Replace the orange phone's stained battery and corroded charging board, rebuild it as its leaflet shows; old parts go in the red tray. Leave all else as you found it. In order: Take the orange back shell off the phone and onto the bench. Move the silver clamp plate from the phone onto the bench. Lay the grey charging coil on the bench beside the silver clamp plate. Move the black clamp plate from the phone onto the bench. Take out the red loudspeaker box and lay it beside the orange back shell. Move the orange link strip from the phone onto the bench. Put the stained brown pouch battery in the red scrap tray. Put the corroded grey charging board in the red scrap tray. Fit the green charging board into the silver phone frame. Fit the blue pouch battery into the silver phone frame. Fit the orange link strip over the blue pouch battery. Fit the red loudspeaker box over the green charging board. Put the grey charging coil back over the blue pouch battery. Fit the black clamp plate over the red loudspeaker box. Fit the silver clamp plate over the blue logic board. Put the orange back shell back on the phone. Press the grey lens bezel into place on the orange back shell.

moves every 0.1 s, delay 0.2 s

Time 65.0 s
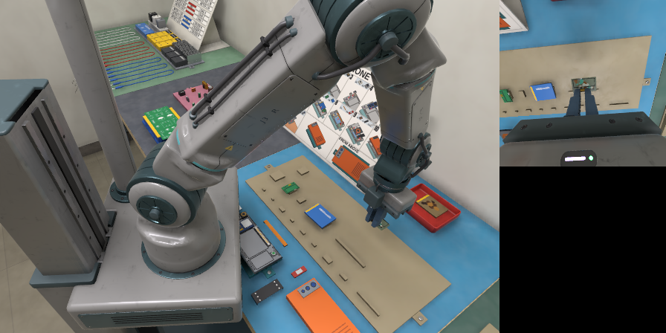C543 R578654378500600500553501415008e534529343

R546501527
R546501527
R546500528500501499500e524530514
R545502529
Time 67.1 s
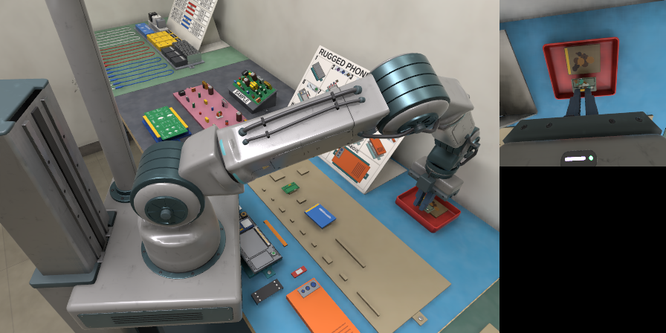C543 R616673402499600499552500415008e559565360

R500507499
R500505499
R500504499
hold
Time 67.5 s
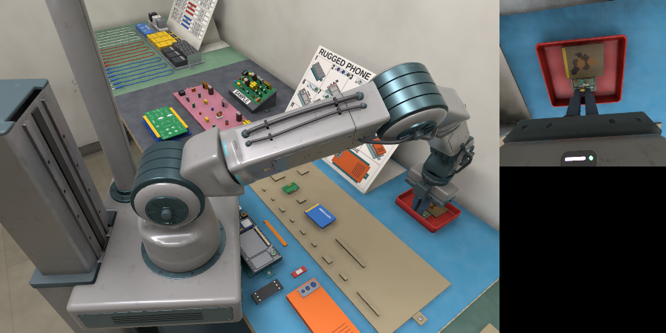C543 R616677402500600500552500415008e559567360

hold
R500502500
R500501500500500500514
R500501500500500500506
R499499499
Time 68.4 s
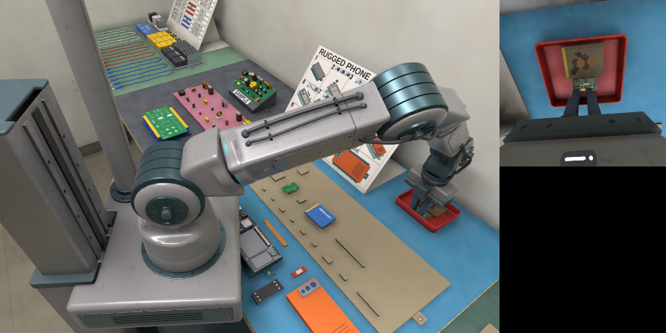C543 R616675402500600500552500415014e558564360

R488458492e486468486
R478459485500499500500
R465472479
R454487480
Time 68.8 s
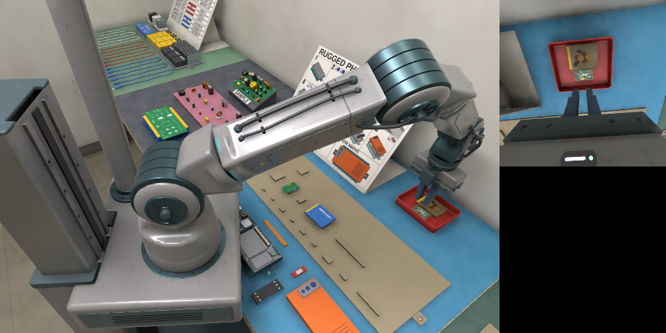C543 R615662401500600500552500415014e555556357

R447498490500499501500
R445499502500499501525
R445500514
R446500521
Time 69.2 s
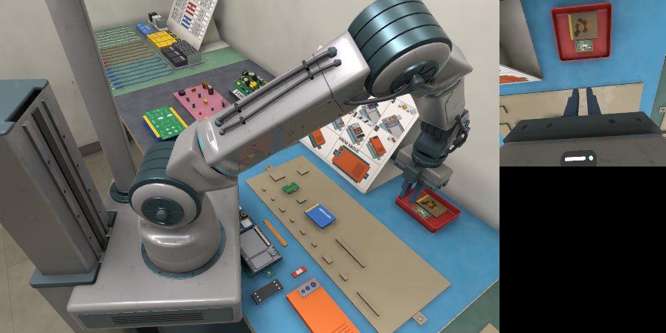C543 R595655394500600500553500415014e543537352

R450502523500499500500
R454504523e487489517
R465508517
R477511512
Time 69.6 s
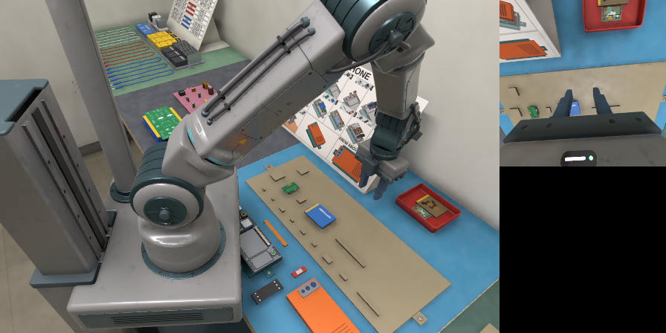C543 R576655401500600500554499416039e536531357

R489509505
R495504502
hold
hold
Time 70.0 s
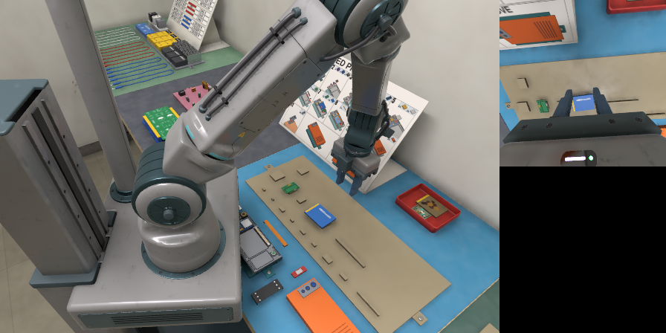C543 R565659406500600500554500416039e535530363

hold
B492500500
B480500500
B464500500
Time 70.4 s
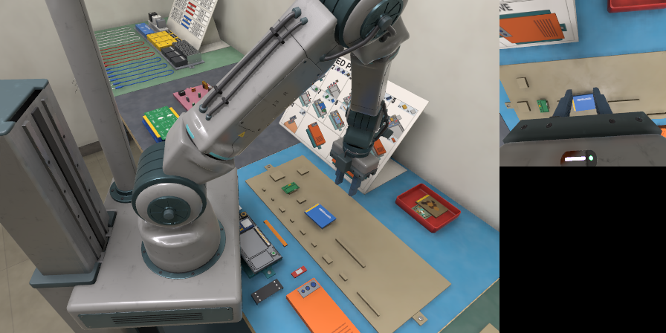C543 R565659406500600500554500416039e535530363

B452500500
B442500499
B437500499
B435500499
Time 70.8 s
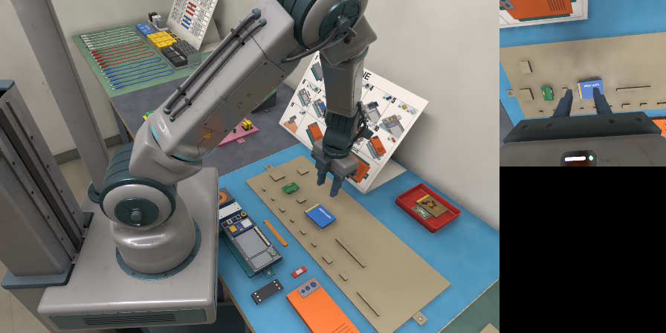C543 R550659405500600500554500416039e522530362

B439500499
B446500499
B457500499
B470500499
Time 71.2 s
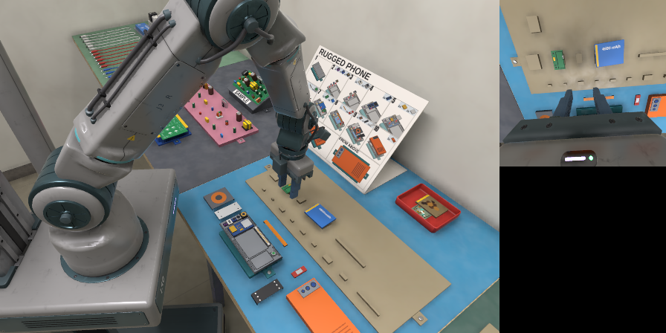C543 R524659404500600500554500416039e497530360

B485500500
hold
hold
hold
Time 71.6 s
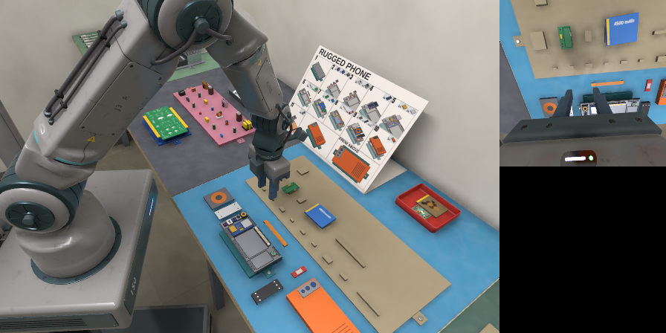C543 R514659403501600500554500416039e483530360

hold
hold
hold
R505495505
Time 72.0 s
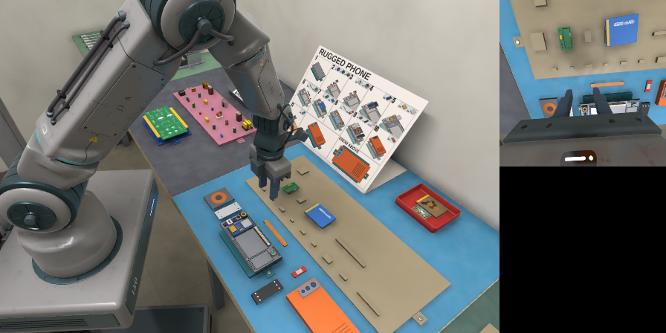C543 R514659403500600500554500416039e484530360

R510491511
R520491521
R527496530
R533504535500501500500
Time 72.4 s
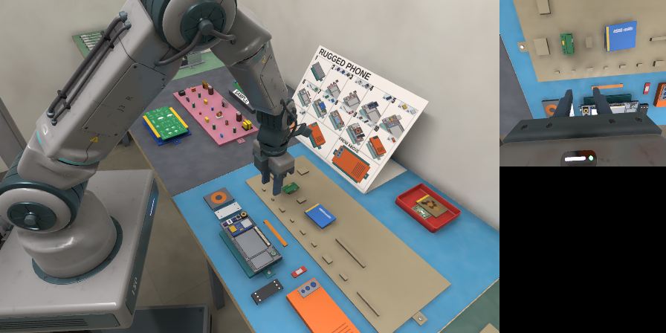C543 R518656408500600500554500416039e485531361

R532513535
R525525527
R517534518
R508534509
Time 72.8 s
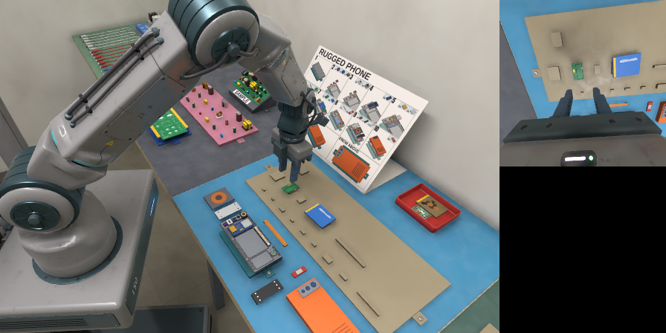C543 R530661421500600500553500415039e493542369

R504527504
R501514501
R500505500
hold
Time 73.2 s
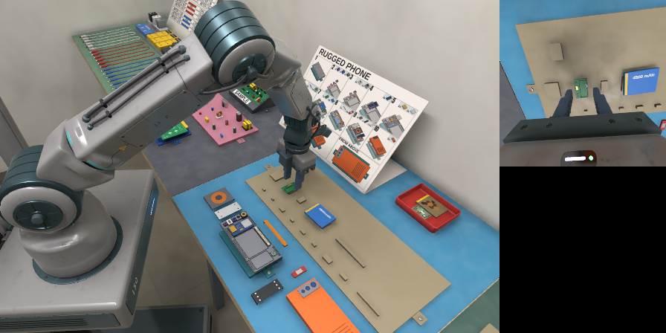C543 R533671423500600500553500415039e497550373

hold
hold
R498506501500499500496
R497511502
R497512501
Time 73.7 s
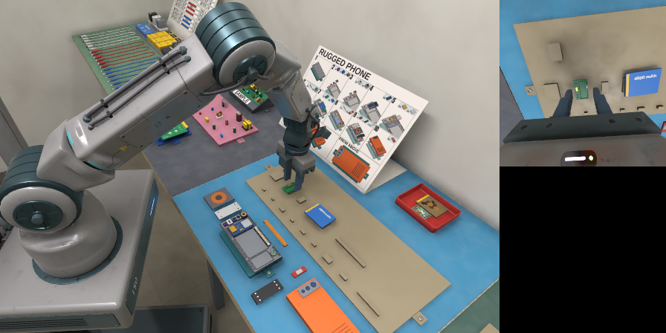C543 R533672424500600500553500415039e497551373

R499508500
hold
hold
hold
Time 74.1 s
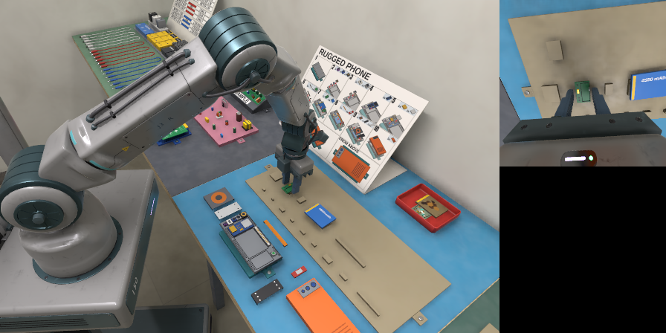C543 R532676424500600500554500416035e498553375

R501500500500500500465
hold
R500500500
hold
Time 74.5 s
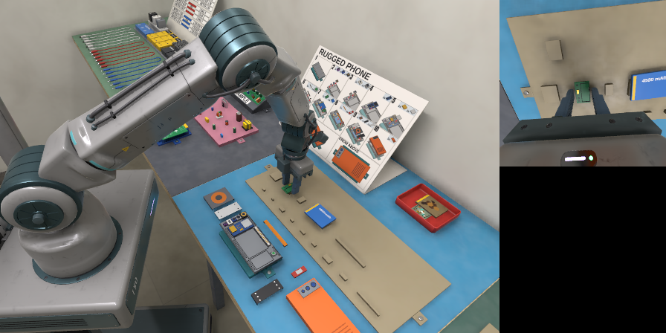C543 R532676424500600500554500416027e498553375

R500497500
R500493500
R499486498
R498479495e496487488
R495475486e493480482
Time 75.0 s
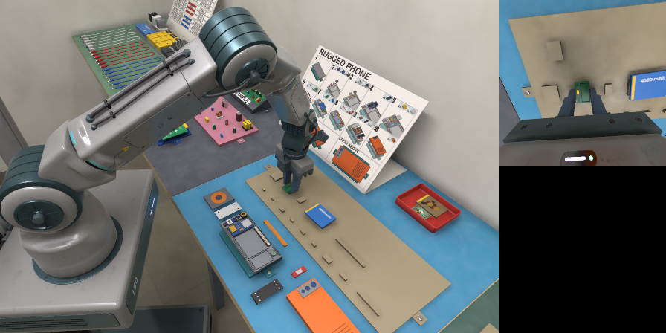C543 R532674424500600500554500416027e497551374

R491476472
R486481460
R483489453
R482495450
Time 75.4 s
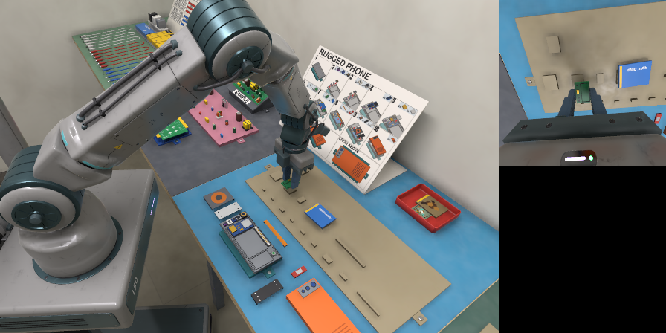C543 R530666418500600500554500416027e494544368

R482499450
R482500450
R482500449
R482500449
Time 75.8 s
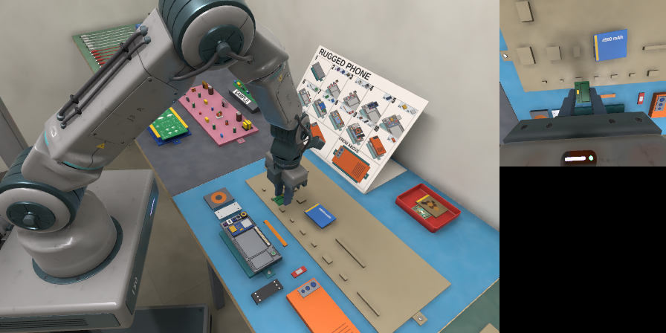C543 R523663399500600500554500416027e489535357

R482500449
R482501451
R483504453
R486508461
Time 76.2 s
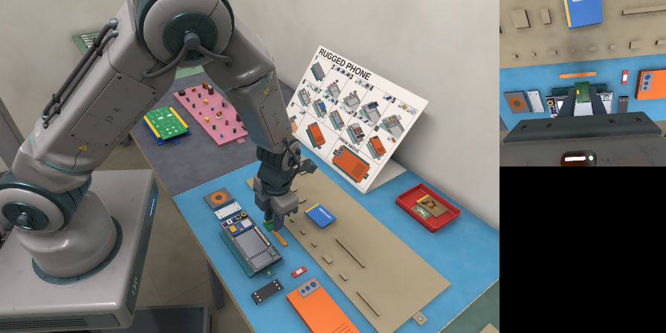C543 R516663378500600500554500416027e484529347

R491511473
R495510486
R498506494
R499502499
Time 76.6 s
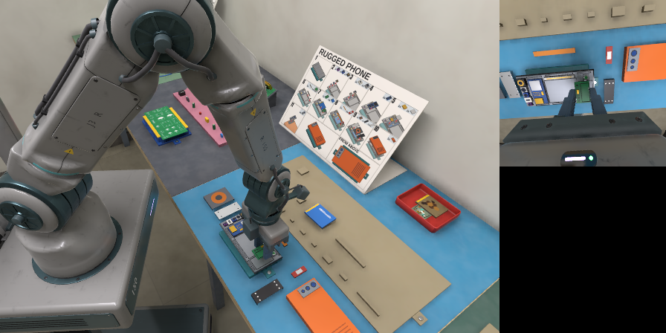C543 R510666362500600500554500416027e481527340

Re501501495
hold
hold
hold
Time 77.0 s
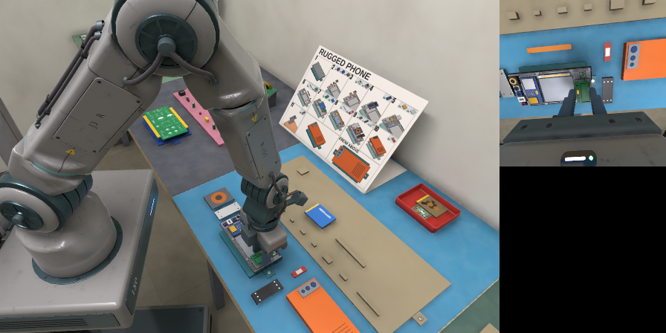C543 R509668361500600500554499416027e482528340

R500503500501500500500
R500506499
R501507499
R501505500
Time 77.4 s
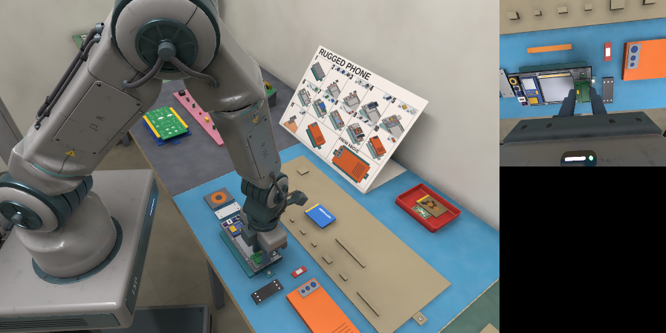C543 R509668361500600500554500416027e483529339

R500503500
R500503500
hold
R500501500
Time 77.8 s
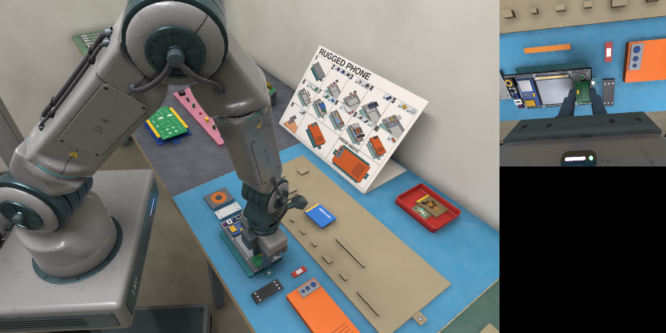C543 R510670361500600500554500416027e484530339

hold
hold
R500500500500500500514
R500500500500500500505
hold
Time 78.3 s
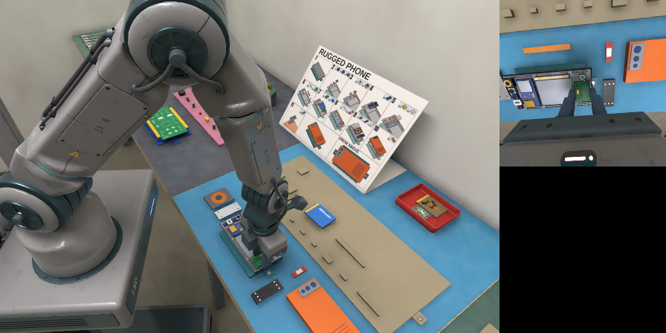C543 R510671361500600500554500416027e485530340

hold
R500497500500501500500
R500491500500504500500
R501487501500509500500
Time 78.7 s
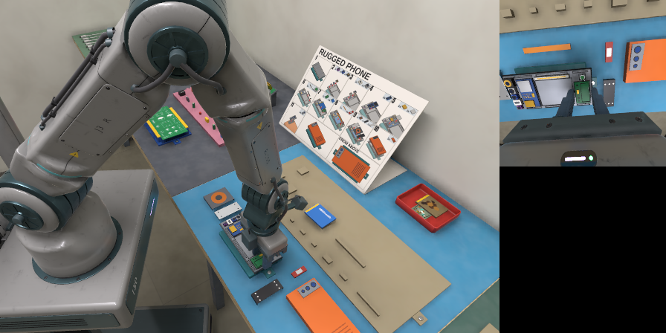C543 R510671361500600500554500416032e485530340

R503486503500514500500
R507488506500518500500
R510490509500519500500
R514492512500520500532
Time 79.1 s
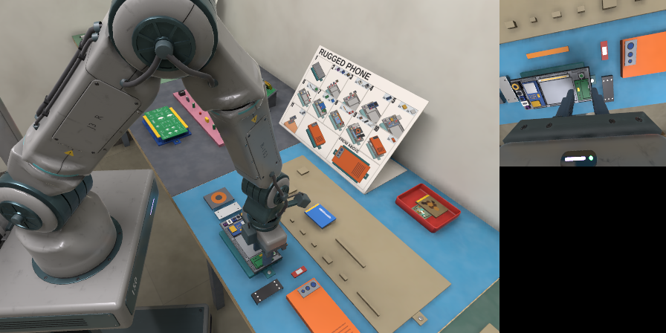C543 R510666361500600500544500410032e482528339

R517494515500520501500
R521496518500519501500
R524498521500518500500
R524499522500519500500
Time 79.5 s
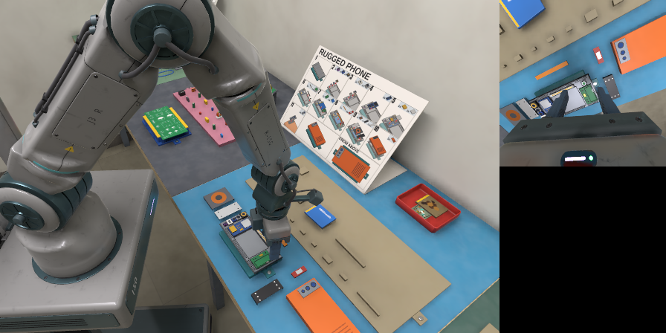C543 R515663366500600500517500401064e481527342

R522500521500519500500
R521500518500519500500
R520500518500519500500
R521500518500519500500
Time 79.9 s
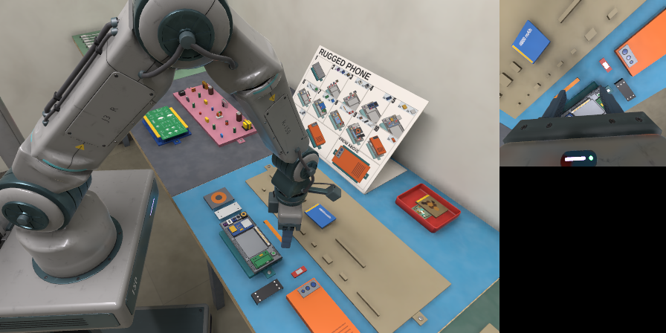C543 R526662375500600500487500401064e486531350

R521500518500520500500
R521500518500520499500
R521500519500519499500
R522501520500519500500
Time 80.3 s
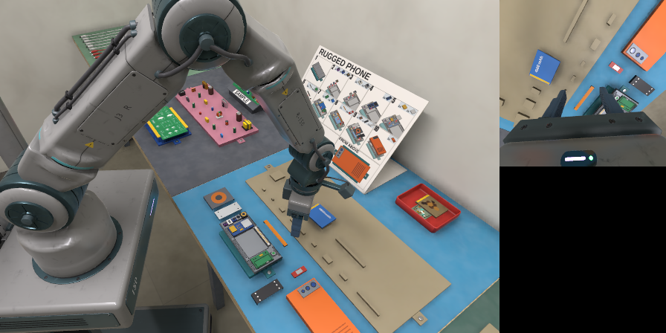C543 R533662382499600500464500407064e488533355

R522503520500519500500
R521504518499519500500
R518506516500519500500
R515508513500518500500
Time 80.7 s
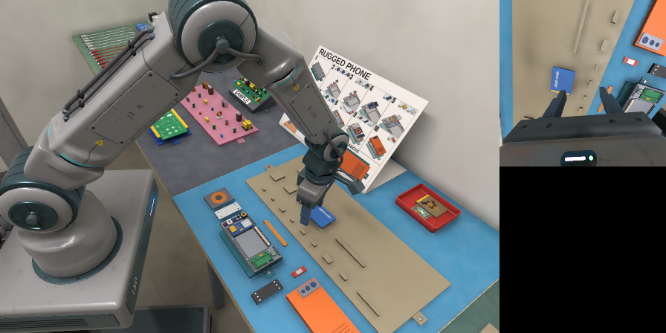C543 R542663390500600501440500420064e491538362

R513511511500516499500
R510514509500511499500
R507518507500505500500
R504516503
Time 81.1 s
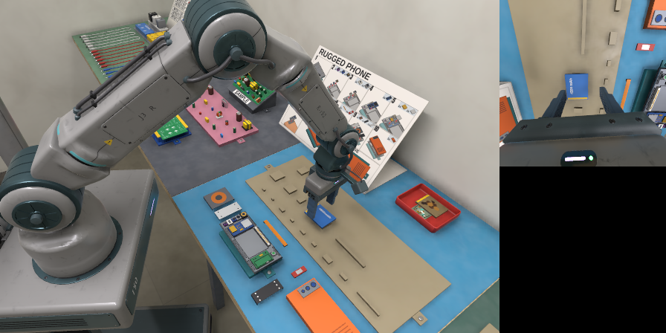C543 R549666395500600500422500438064e494544368

R501510501500500500500
hold
hold
hold
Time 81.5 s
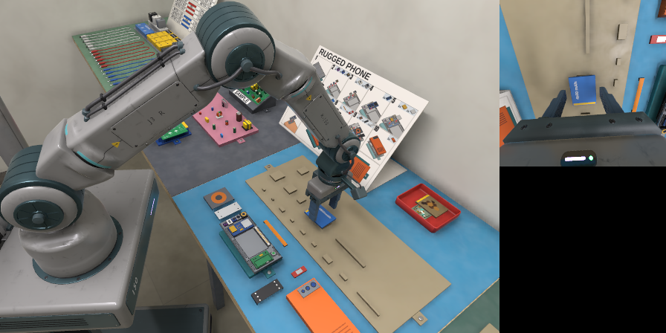C543 R551672397500600500419500442064e497549371

R499504501500500500496
R497508502500499500500
R498510502
R499507501
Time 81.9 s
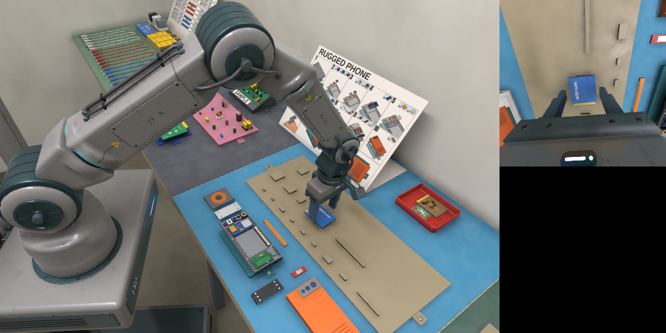C543 R550672397500600500419500442060e497549371

hold
hold
R500500500500500500460
R500500500500500500460
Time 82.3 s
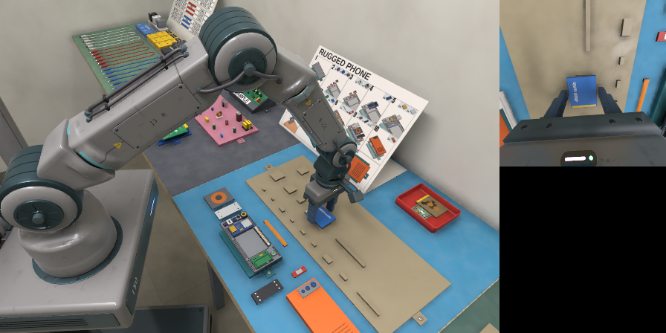C543 R550675398500600500419500441060e498551372

R500500500500500500460
R500500500500500500490
R500499500500500500490
R500495500500500500490e499497496
R500490500
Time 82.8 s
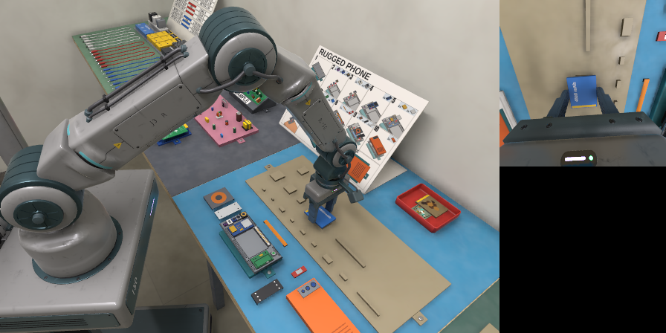C543 R550675398500600500419500441053e498551372

R498483498500501500500
R494478496
R483476491500501500500
R471477484500502500500
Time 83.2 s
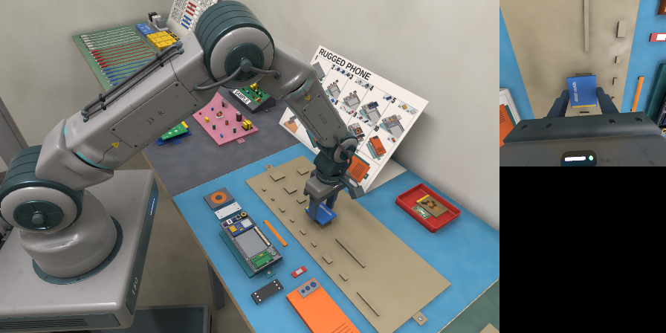C543 R549670398500600500419500442053e497549370

R461483479
R456491476
R455497475500501501500
R455499474500502500500
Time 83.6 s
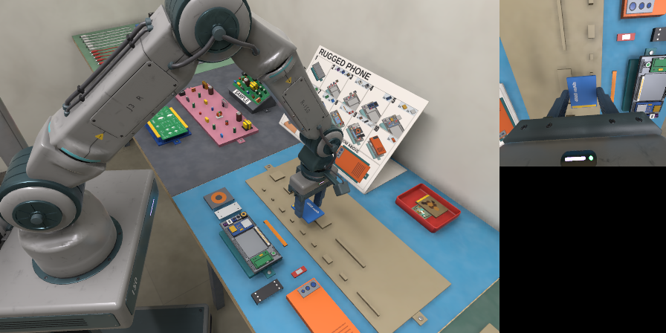C543 R537663391500600500418501443053e489537367

R455500475500502500500
R455500476
R457503477500501501500
R461505478
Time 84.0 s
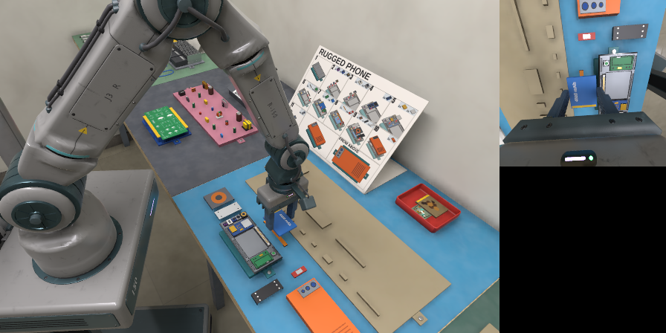C543 R516662380501600501417501445053e479526362

R471509483499501501500
R482511490499501500500
R492509496500501500500
hold
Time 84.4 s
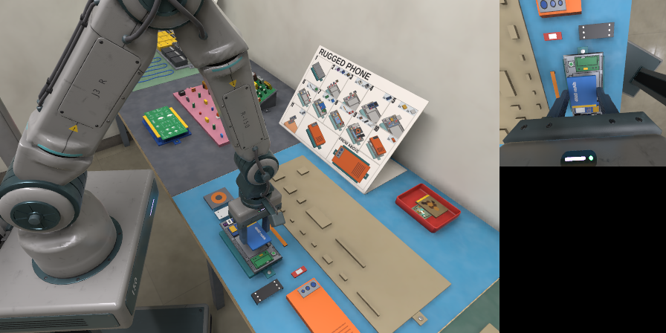C543 R504666373500600500416500446053e477525362

hold
hold
R500503500501500498500
R500506500501500497500
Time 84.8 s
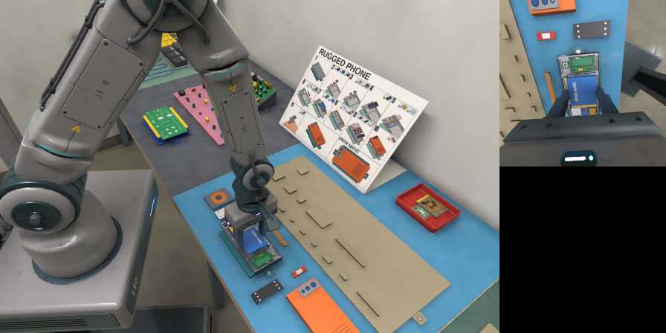C543 R503667372500600500416500447053e478525361

R500506499501500498500
R500504500
R500504500
R500503500
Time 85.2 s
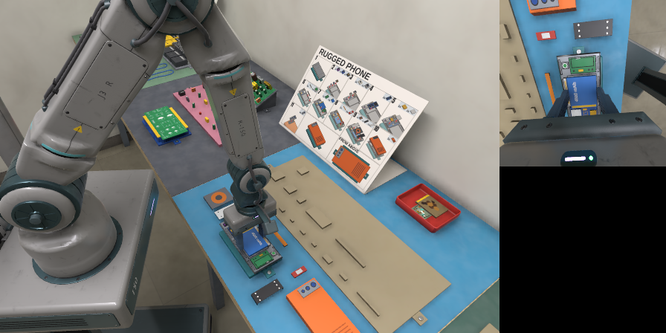C543 R504669372503600502416503447053e479526362

R500502500
R499501499
hold
hold
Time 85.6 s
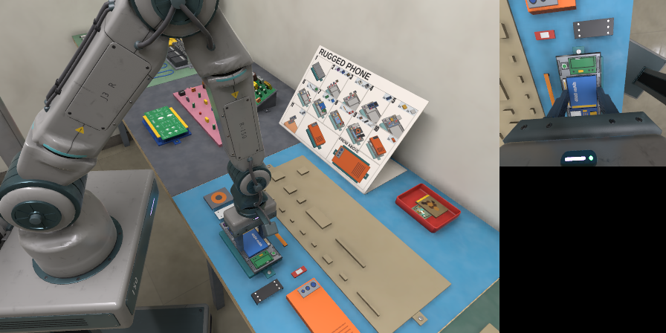C543 R503670372503600502416503447053e480527362

hold
R500500500500500499514
R500500500500500499505
hold
hold
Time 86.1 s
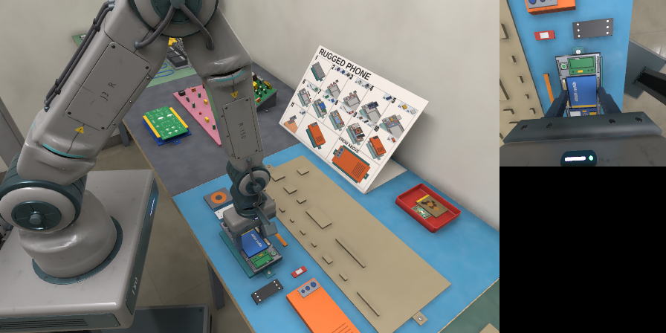C543 R503670372503600502416504447067e480527362

R500497500
R500491500500500501500
R505486504
R514485512500500501500
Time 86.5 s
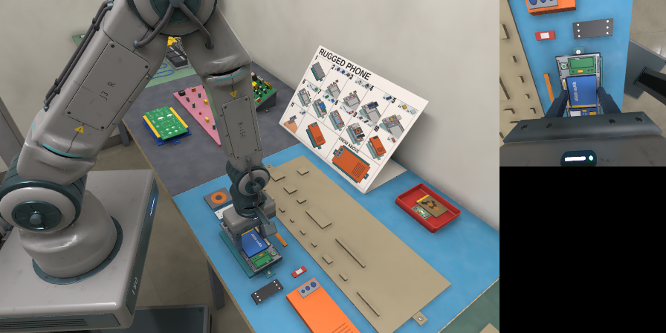C543 R503669372503600502416504446058e479527362

R523489520499500501462e500501503
R531496526499500502500e509509509
R531508526499500502500e517517514
R526520522e522524516
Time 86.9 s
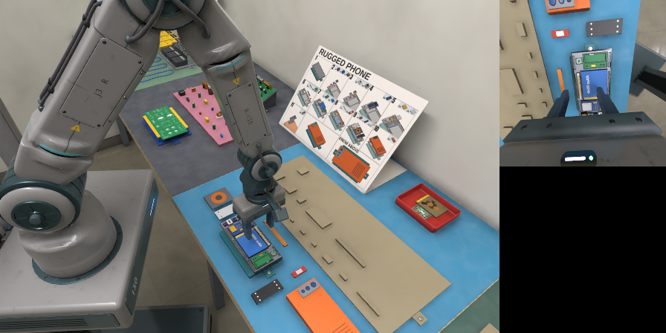C543 R511664379501600501416501447022e478526363

R516526514e522525514
R508524507500500500500e517520510
R503517502
hold
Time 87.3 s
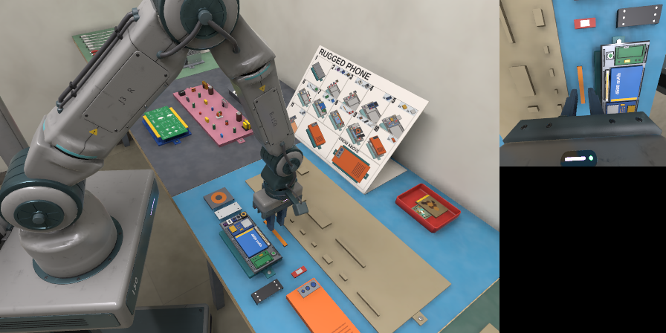C543 R519672386500600500416500446020e485533368

hold
hold
hold
R499506500500500500496
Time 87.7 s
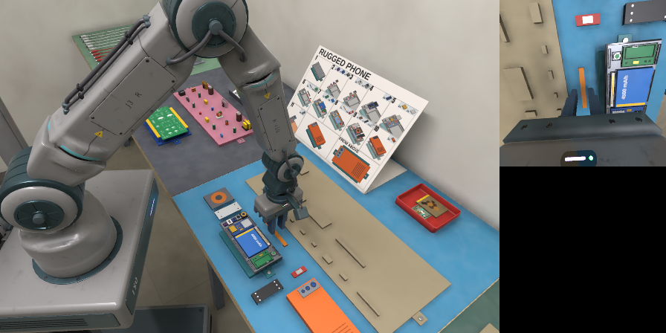C543 R519675386500600500416500446020e488536369

R499512499
R499512499
R500508499
R500503500
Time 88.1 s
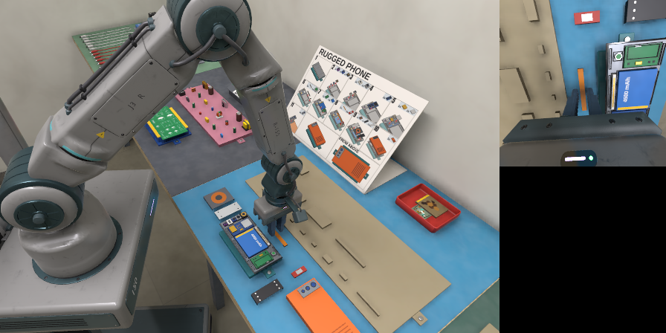C543 R519678386500600500416500446016e489539370

hold
hold
R500500500500500500492
hold
hold
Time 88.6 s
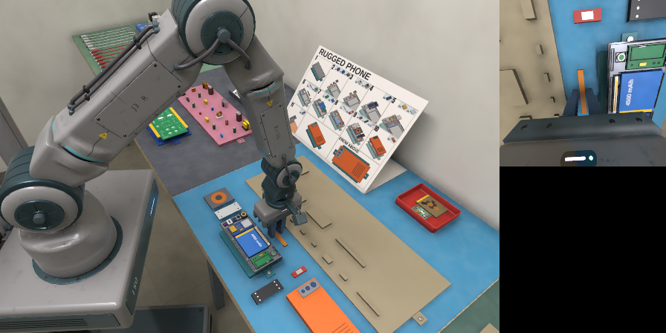C543 R519679386500600500416500446016e490539370

hold
R500497500
R500493500
R499486499
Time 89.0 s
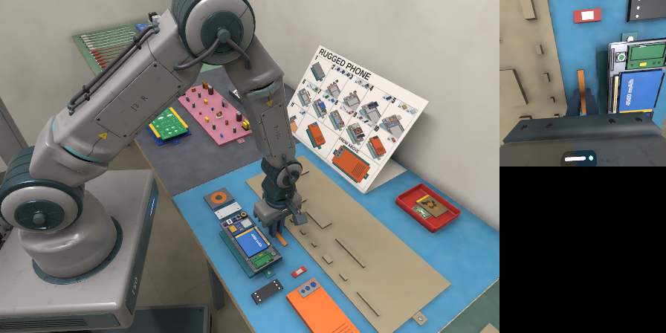C543 R519679386500600500416500446009e490539370

R498479498
R493473494
R484469487
R475474479
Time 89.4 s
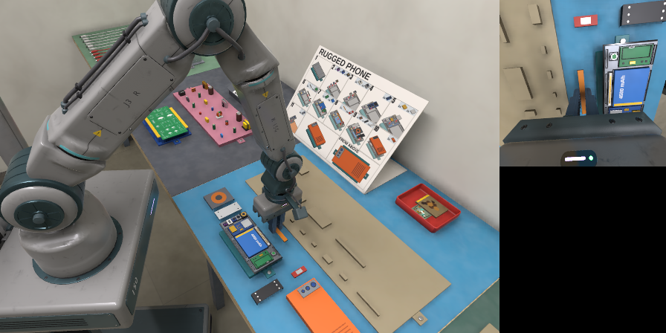C543 R519673385500600500416500446009e487536369

R468487473
R469500475
R477508481
R487508489
